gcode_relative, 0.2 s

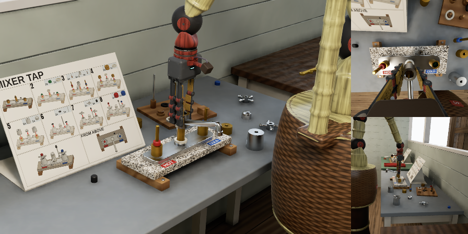R 381 278 145, 0 0 -100, 20 -98 0, 36. Base. Camera -808 1242 810, 72 -57 -40, -60 -80 4

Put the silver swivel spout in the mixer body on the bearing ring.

G91 G1 X-1.1 Y0.2 Z-11.4 A0.0 B0.0 C0.0 S0.0
